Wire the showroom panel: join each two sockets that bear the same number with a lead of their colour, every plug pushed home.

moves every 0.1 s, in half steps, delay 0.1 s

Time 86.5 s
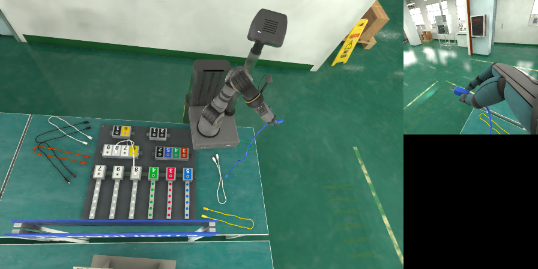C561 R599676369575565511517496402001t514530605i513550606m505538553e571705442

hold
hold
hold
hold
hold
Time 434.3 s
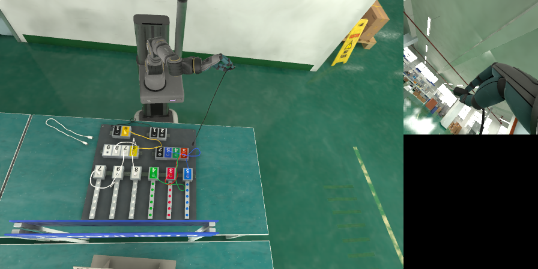C561 R555666421591541496541409504002t513529604i513550605m506538552e473708483

R601562542489482518500t500508498i501493498
R590578536488484521500t501510497i502491497
R577592528484486521500t501511496i502489496
R557604520480488526500t501513495i502488495
R539614511475492531500t501515495i502486495
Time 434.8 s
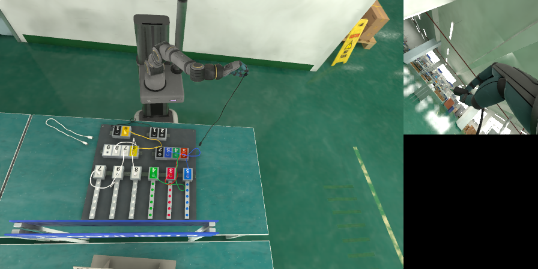C561 R576683430584554502553417518002t514529604i514550605m506538552e481711479

R519620503473494531500t501516494i502485494
R502624498473494529500t501517494i503484494
R482624491473496528500
R465620486472496526500
R450616481471498522500
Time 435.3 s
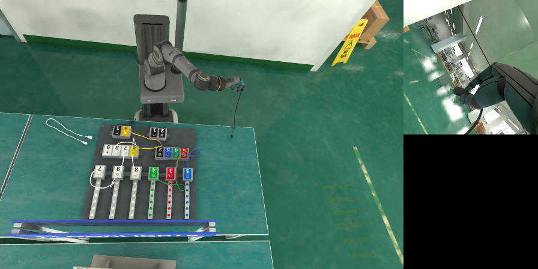C561 R579708430571570494567434534001t514530604i514550605m506538552e482710481

R439610477473498519500
R428604475473498517500
R424600474475498517500
R419598470477498517500
R417596471477498517500
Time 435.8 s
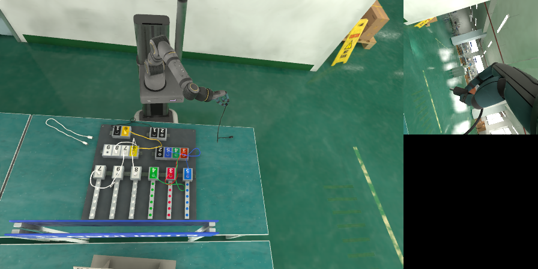C561 R565733425561576480574453548001t514530604i514550605m506538552e476707486

R417596471478498514500
R419598470478498514500
R421598470478498514500t503516494
R421600470479500516500
R421598468479500516500
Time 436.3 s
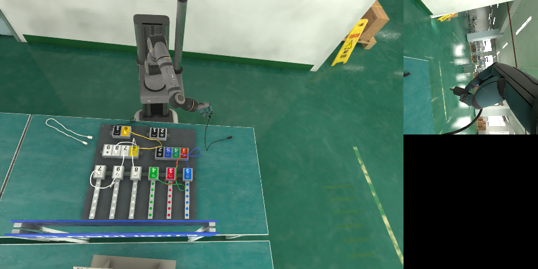C561 R546757417552578466578472556001t514530604i514550605m506538552e473706486

R419598468481500516500
R416594467482502514500
R412590466484502513500t501515494i501485494
R406582465486504513500t501513495i501487495e481510473
R401574462488504510500t500508498i501492498
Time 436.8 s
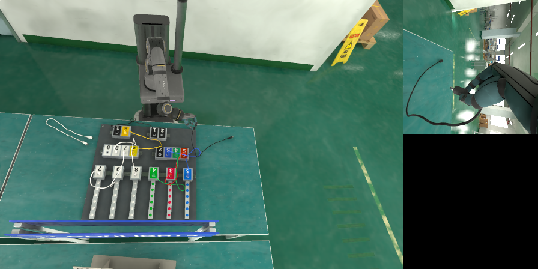C561 R529776411544577455581487558001t515530604i514550605m506538552e471707483

R395564461490504510500t500507498i501493498
R390556457493504507500
R386550456495506507500
R386548456495506505500
R390554456495506505500
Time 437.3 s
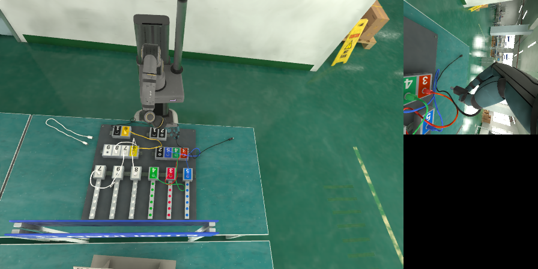C561 R503792401537577448583497556002t515529605i513550605m506538552e466711475

R399562458
R418570464
R440572471
R461564479
R477552486
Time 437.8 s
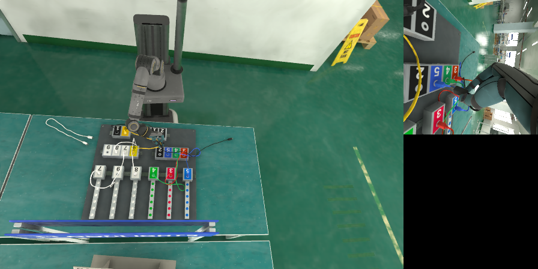C561 R485806393535576446584499554002t515529605i513550605m506538552e460720463

R488530492
hold
hold
R500500500500502500500
hold
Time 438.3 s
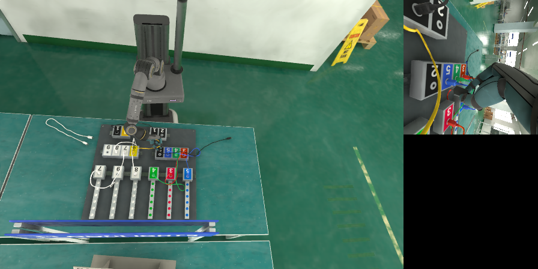C561 R482811391535576446584500554002t515529605i513550605m506538552e459724459

hold
Rt499507498
hold
hold
R498498500
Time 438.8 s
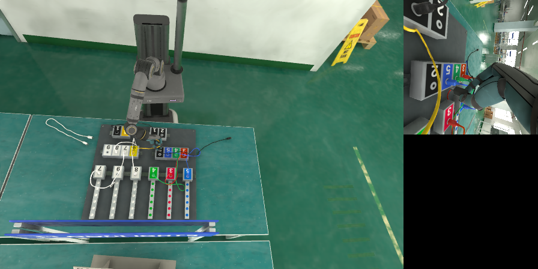C561 R482811391535576446585500553002t514529605i513550605m506538552e459724459

hold
hold
R500498500
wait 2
R500506500496500501500
R500514502492500500500
R500524502487500496500
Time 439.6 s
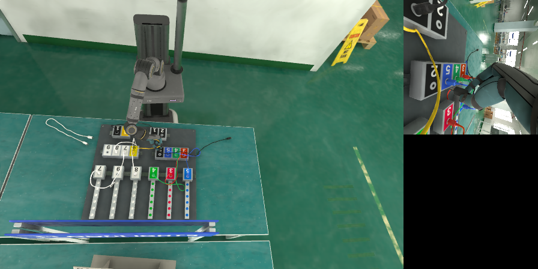C561 R482811391535576446585500553002t514529605i513550605m506538552e459724460

R502532502483500495500
R502534502483500495500
R500534502485500497500
R500530502491500498500
R500524500
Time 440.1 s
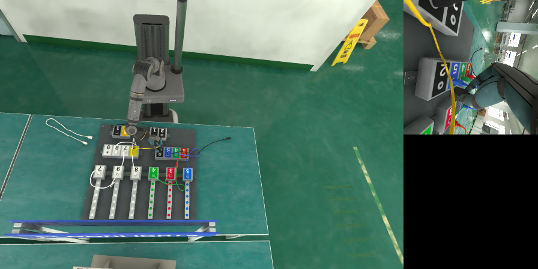C561 R483818391537569437585504553002t514529605i513550605m506538552e457726458

R500516500498500498500
hold
hold
hold
R500504498504500501500
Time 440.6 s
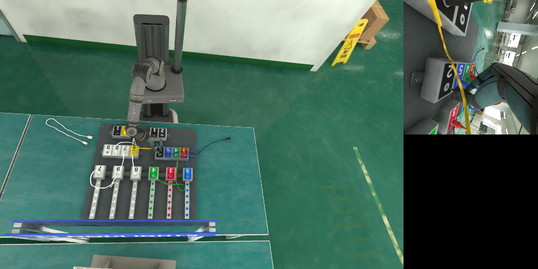C561 R483821391537567435585504553002t514529605i513550605m506538552e456728457

R500508498508500500500
R500508498
R500506500
R500504500
R500506500
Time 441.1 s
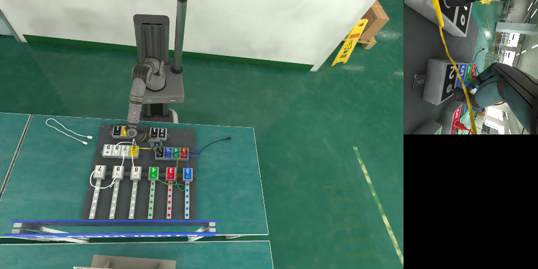C561 R483823391537569438585502553002t514529605i513550605m506538552e456729456

R500508498
R500508498500504500500t499509497
R500506500500516500500
R502506502500530500500t500510497i501491497
R502504502500540500500t501511496i502489496
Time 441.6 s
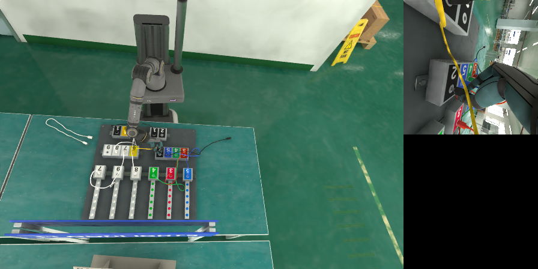C561 R483824391534569436587502549002t512530604i513551605m506538552e456730456

R504504501500546500500t502513496i502487496
R504504501500546500500t502514495i502486495
R502504502500546500500t502516494i503484494
R502504502500546500500t502517493i503482493
R502504502502544502500
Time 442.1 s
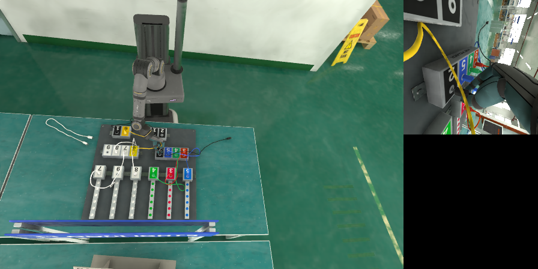C561 R483824391512568428598502517001t512531604i513551605m506538552e457724460

R502504502502532502500
hold
hold
hold
hold
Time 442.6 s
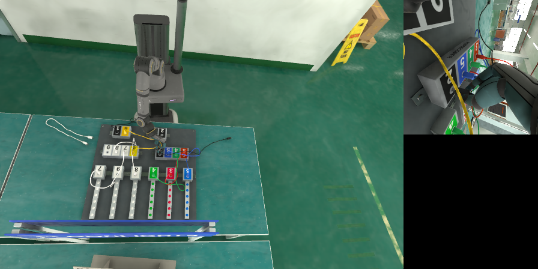C561 R484824392499569428600502500001t511531604i513551605m506538552e458721462

R495506497500486500500t504525489i505474488m500500501
R493510497500474500500t506531484i507469482
R489512496500464500500t506531483i507468481
R489516496500460502500
R487518494500460502500
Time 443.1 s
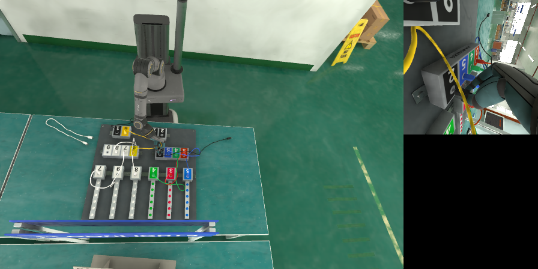C561 R484825391510568428599502516000t511532604i513551605m506538553e457723461

R487518494502460502500
R487520494502460502500
R487520494502460502500
R488520492500460502500
R490518492500462502500
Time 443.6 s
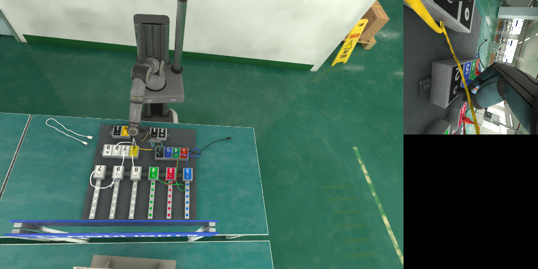C561 R483826391532568434589502545000t510533603i513552605m506538553e455730456

R493514493500474502500
hold
hold
hold
R500506498
R500498502t505521490i505474488m500500501
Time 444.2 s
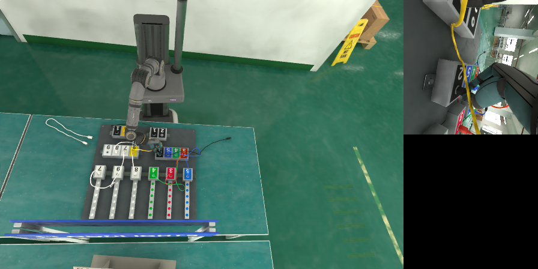C561 R482827391541568439582502557000t511533603i513552605m506538553e455734453

R500498502t503504498i502491496m500499504
R497500505t501492501i500503500m499499505
R488498512t501490501i500505500m499499507
R479490520t501490501i500505500
R474468523t500495500m500499503
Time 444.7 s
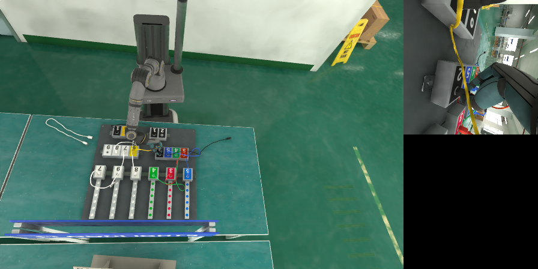C561 R482826391540569440582502557004t512528604i513553605m505537557e455733454

R474446525502500500500m500500502
R479422528510506498500t500501500i499500500
R489412530519514494500
R514420532527520491500
R540438531532524488500i500499500
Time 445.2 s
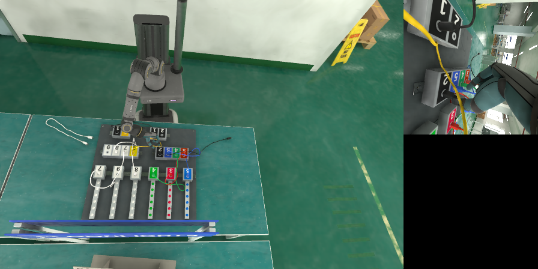C561 R477814398539571441584499554012t513522604i513557605m505537562e455723461

R566460526536526487500
R579476522536528487500
R589488518536528487500
R591494518536528487500
R591496518536528487500
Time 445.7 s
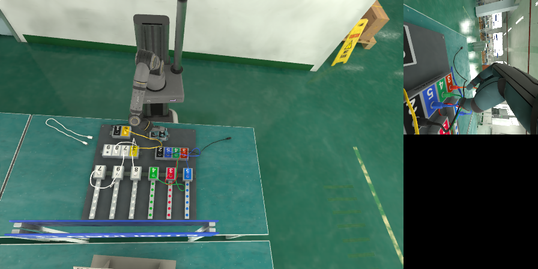C561 R491805404535582454592479533011t513523604i513556605m505537562e460716468

R591498518537528489500
R591498518535528489500
R593498517534528487500
R591498518534528487500
R590500516536528487500
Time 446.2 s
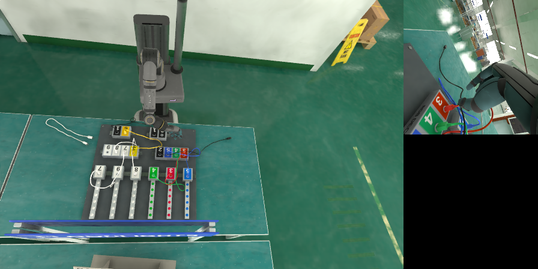C561 R511805408534589470594466505011t513523604i513556605m505537562e466714471

R590500516536528487500
R588500516534528487500
R589498518534528487500
R591498518535528489500
R590498516537528489500
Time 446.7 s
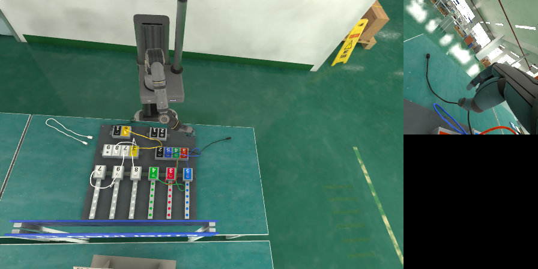C561 R529805412537592485589460478011t513523604i513556605m505537562e472714471

R588500516534528487500
R588498516534528487500
R589500518534530487500
R588500516534530487500
R589500518534528487500
